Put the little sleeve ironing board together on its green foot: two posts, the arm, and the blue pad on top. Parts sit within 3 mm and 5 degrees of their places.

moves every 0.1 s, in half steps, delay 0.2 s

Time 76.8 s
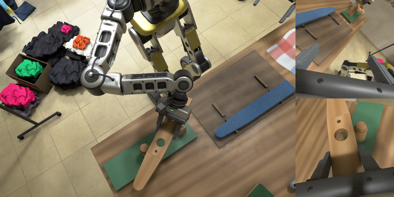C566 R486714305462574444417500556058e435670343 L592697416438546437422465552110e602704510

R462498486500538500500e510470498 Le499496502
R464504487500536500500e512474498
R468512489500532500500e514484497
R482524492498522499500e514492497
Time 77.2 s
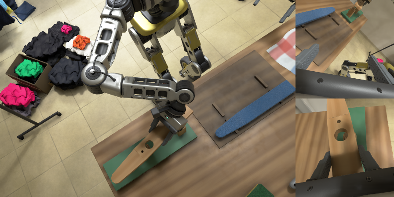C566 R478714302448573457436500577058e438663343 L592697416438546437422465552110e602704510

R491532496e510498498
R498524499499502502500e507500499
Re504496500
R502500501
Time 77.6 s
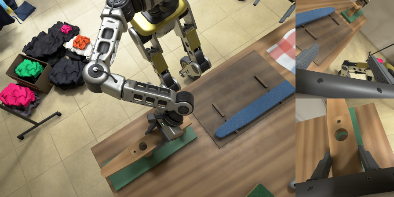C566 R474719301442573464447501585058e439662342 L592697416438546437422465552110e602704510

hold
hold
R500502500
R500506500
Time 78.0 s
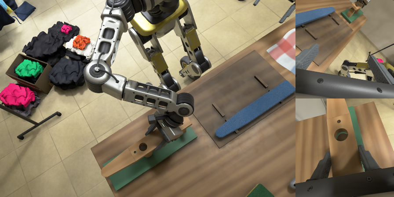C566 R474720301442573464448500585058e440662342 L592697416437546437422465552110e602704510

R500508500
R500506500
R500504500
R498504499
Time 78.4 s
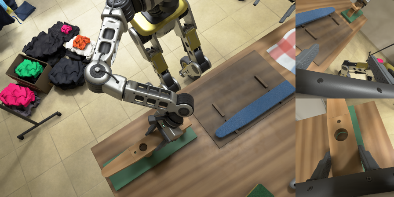C566 R474721301442573464448500585058e440663342 L592697416438546437422465552110e602704510

R500502500
R502504501
hold
R502502501
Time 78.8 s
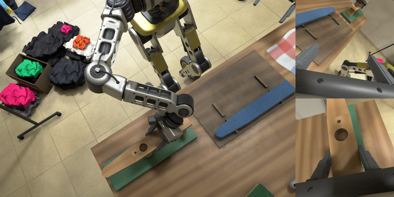C566 R474722301442574464448500585058e440663342 L592697416438546437422465552110e602704510

R499500502
R499502502
R497504501
R500508500
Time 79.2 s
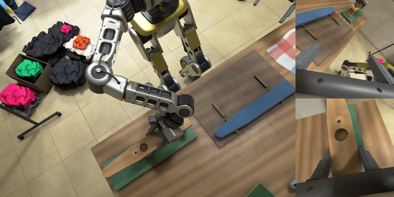C566 R474723301442573464448500585058e440663342 L592697416438546437422465552110e602704510

R501510498
R501510498
hold
hold
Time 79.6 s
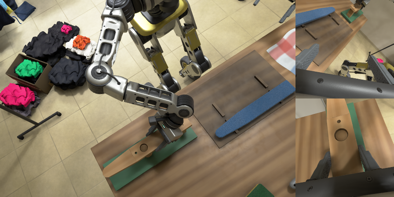C566 R474725301442573464448500585058e440664342 L592697416438546437422465552110e602704510

R500502500500500500516
hold
hold
hold
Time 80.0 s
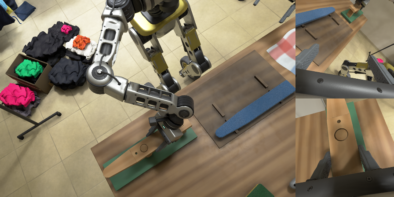C566 R474725301442573464448500585069e441664342 L592697416438546437422465552110e602704510

R501496503500500500504
R503476503
R508454506
R522432509500492500500e504464502
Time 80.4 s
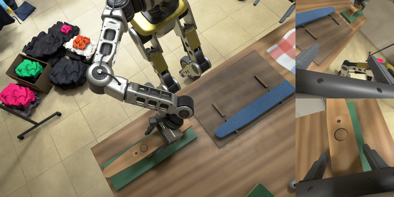C566 R474725301442573464448500585078e440664342 L592697416438546437422465552110e602704510

R534424512500482500500e509442504
R540446508499472502500e513440505
R543480507499466502500
R543500507499462502500
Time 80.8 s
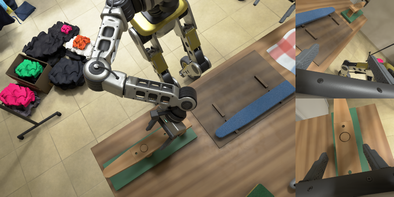C566 R479713303445573460442500582078e441657343 L592697416438546437422465552110e602704510

R543506507500460500500
R545506506500460500500
R545504506499460502500
R544504508497460501500
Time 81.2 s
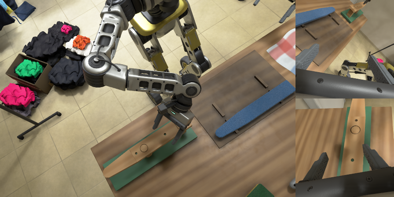C566 R489710304458572445420500560078e442652343 L592697416437546437422465552110e602704510

R544506508498462499500
R544506508500462500500
R546504509500460500500
R546504509498460499500
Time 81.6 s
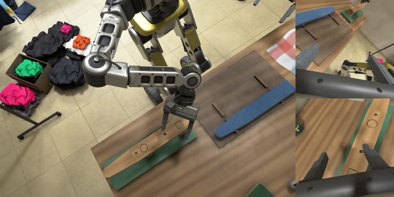C566 R498711306475572435406500535078e443653343 L592697416438546437422465552110e602704510

R544504510498460499500
R545506511497460501500
R545506511498460499500
R545506511500462500500
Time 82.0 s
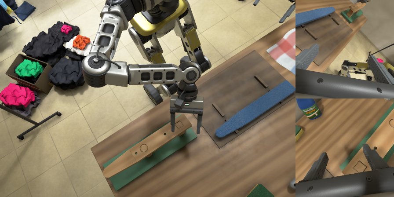C566 R508712308496571430400500506078e441653343 L592697416438546437422465552110e602704510

R545504512500462500500
R547504513498460499500
R545504512498460499500
R545504512498460499500e493498501
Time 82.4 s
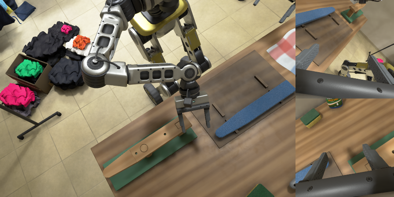C566 R518713310516570431403500478078e440654343 L592697416438546437422465552110e602704510

R546504515498460499500
R546504515499460497500
R546504515501462498500
R544504514500462500500
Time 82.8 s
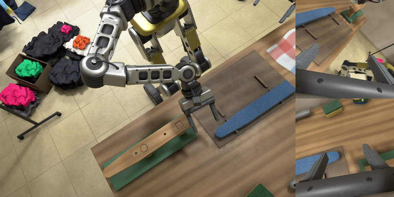C566 R527714313533569436412500453078e440654343 L592697416438546437422465552110e602704510

R545504517498460499500
R543506516499460497500e504496500
R542506518501460498500
R542502518500460500500
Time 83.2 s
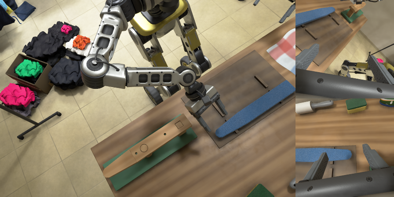C566 R537715316553569450431500428078e440655343 L592697416438546437422465552110e602704510

R542504518498460499500
R542504518498460499500
R542506518501460498500
R541504517501462498500e531492498
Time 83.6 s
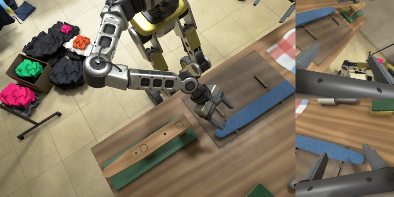C566 R546717320565568467455500411078e444653343 L592697416438546437422465552110e602704510

R541504517498462499500e528506496
R540504519498460499500e525532493
R540504519499460497500
R539506521501460498500
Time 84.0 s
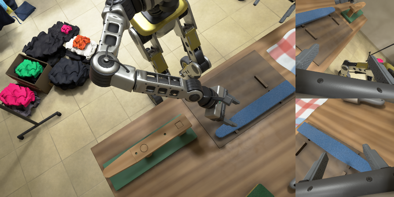C566 R555717323572568486482500402078e450654342 L592697416438546437422465552110e602704510

R537504520501458498500
R539504521499458497500
R537504520499460497500
R537506520498460499500
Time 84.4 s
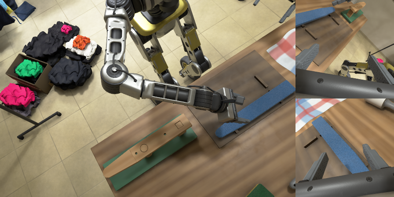C566 R564718327574567509511501401078e456667341 L592697416438546437422465552110e602704510

R536506517498460499500
R536510517501462498500
R532518518501466498500
R519530512500476500500
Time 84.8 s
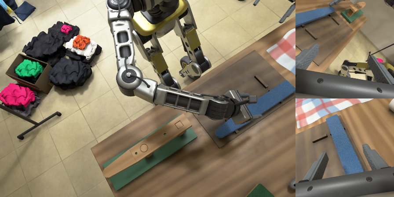C566 R572719331569566529539500408078e469675343 L592697416438546437422465552110e602704510

R508536506
R503526499498498499500
R501510498
R500502500500500500500
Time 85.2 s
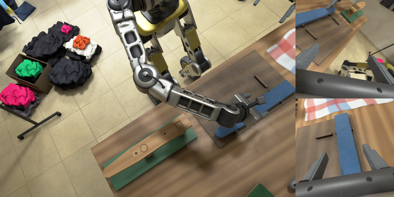C566 R575726334564566539552500415078e477679346 L592697416438546437422465552110e602704510

hold
hold
R506516502
R512536507500500500497
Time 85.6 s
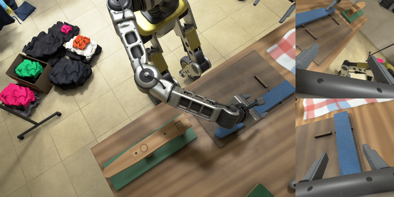C566 R575726333564566539552500415078e477679346 L592697416438546437422465552110e602704510

R519556512
R522562514
R524554515
R521536513
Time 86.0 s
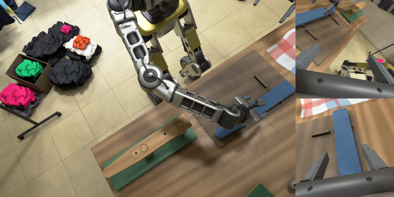C566 R578735335564565540552500415075e482685349 L592697416438546437422465552110e602704510

R512518507
hold
hold
R499498497500500500460
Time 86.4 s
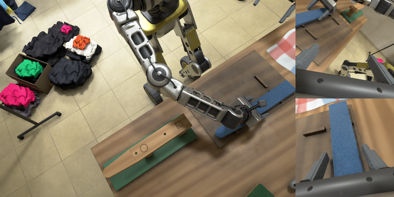C566 R582741337564565540552500415075e486687352 L592697416438546437422465552110e602704510

R500498500500500500460
R500500500500500500460
R500500500500500500490
R500500500500500500490
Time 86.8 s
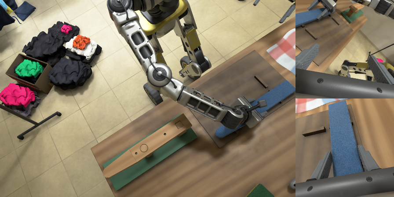C566 R582741337564565540552500415057e486687352 L592697416438546437422465552110e602704510

R500500500500500500490
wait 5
R498478499
R494456498
R478434491
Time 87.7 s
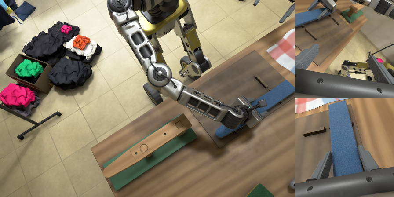C566 R581740337564566540552500415057e486687351 L592697416437546437422465552110e602704510

R456426486
R436424477
R426430475e421456471
R420436473
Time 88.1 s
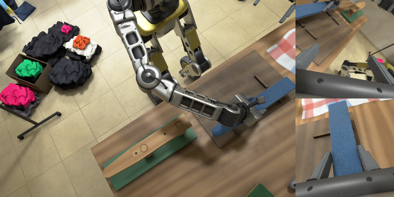C566 R575727335565566539552500415057e478681346 L592697416437546437422465552110e602704510

R417440471
R411450469
R406460467
R402474465
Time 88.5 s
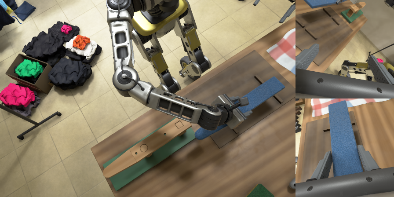C566 R555713328565566539552500415057e457672341 L592697416437546437422465552110e602704510

R400486464
R399494466
R399500466
R400500464
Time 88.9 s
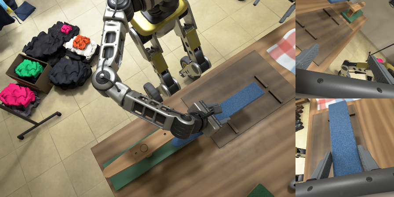C566 R534709321565565539552500415057e440671342 L592697416437546437422465552110e602704510

R400500464e446492514
R398500464
R398500464
R400500464
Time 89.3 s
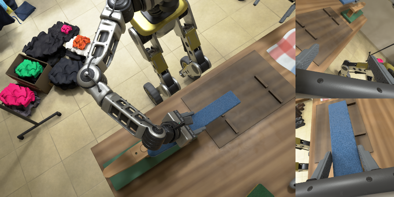C566 R512709314565565539552500415057e429670346 L592697416437546437422465552110e602704510

R400500464
R400500464
R400502464
R407508467
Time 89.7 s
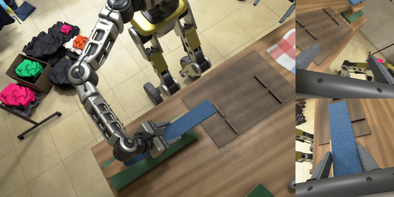C566 R491709306565565539552500415057e422670348 L592697416438546437422465552110e602704510

R418516472
R449528483
R479534493
R498524499
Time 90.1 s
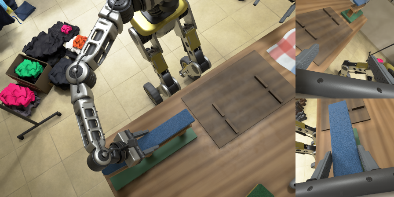C566 R474712301565565539552500415057e421671349 L592697416438546437422465552110e602704510

hold
hold
hold
R500504500
R498508499
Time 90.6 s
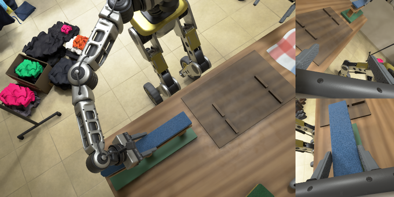C566 R474715300564565540552500415057e422672349 L592697416438546437422465552110e602704510

R500510500500498500500
R500508500
hold
R499504497
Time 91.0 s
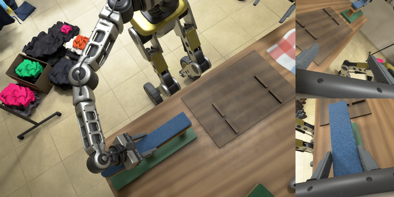C566 R474717300564565540553500415057e422673348 L592697416438546437422465552110e602704510

hold
R501504498
R502502501
R501502503
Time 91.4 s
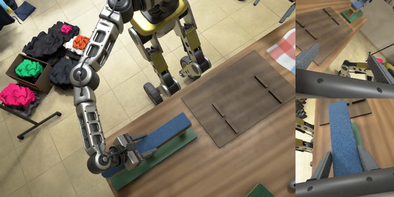C566 R474718300564565540553500415057e423673348 L592697416438546437422465552110e602704510

R499502502
R499504502
R500504500
R500506500
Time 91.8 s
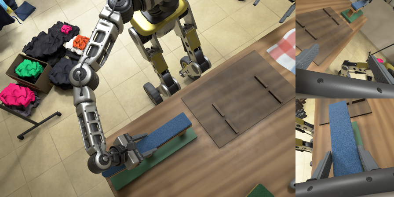C566 R474719301564566540553500415057e423673348 L592697416438546437422465552110e602704510

R501506498
R501508498
R500504500
hold
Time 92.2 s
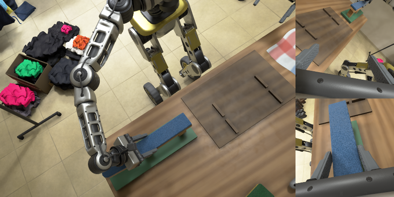C566 R474720300564565540553500415057e423674348 L592697416438546437422465552110e602704510

hold
R500502500498500499517
hold
R500502500500500500500
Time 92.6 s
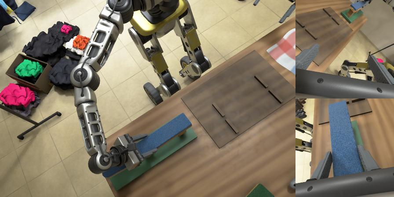C566 R474720300564565540553500415057e423674348 L592697416438546437422465552110e602704510

hold
R500496500500500500504
R495478496
R489454495500500500505
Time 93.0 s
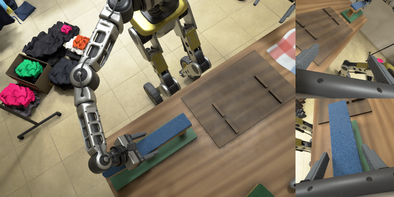C566 R474720300564565540553500415078e423674348 L592697416438546437422465552110e602704510

R481426499
R474408506500500500511e474460511
R467404521
R464412533500500500506
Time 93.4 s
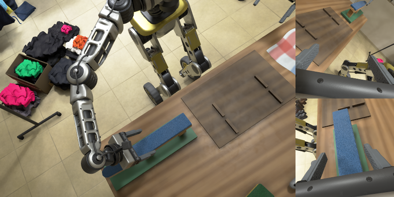C566 R471709300564566540553500415094e422671349 L592697416438546437422465552110e602704510

R470434531
R479456524
R490478513
hold
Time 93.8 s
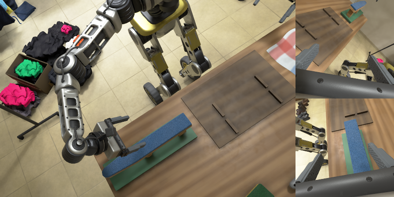C566 R464691306564566539553499415100e412664354 L592697416437546437422465552110e602704510

hold
hold
hold
hold
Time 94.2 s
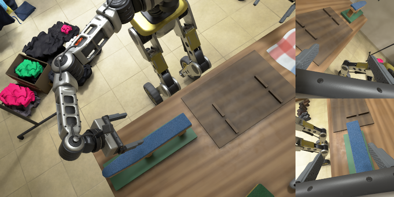C566 R463690307564566539553499415100e411664355 L592697416438546437422465552110e602704510

hold
hold
hold
hold
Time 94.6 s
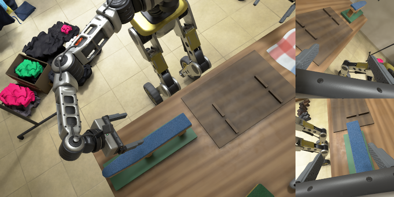C566 R463690307564566540553499415100e411664355 L592697416438546437422465552110e602704510

hold
hold
hold
hold
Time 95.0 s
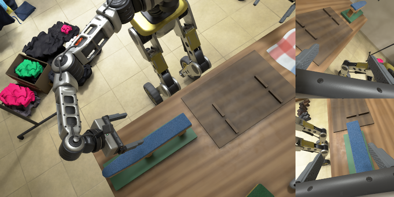C566 R463690307564566540553499415100e411664355 L592697416438546437422465552110e602704510

done
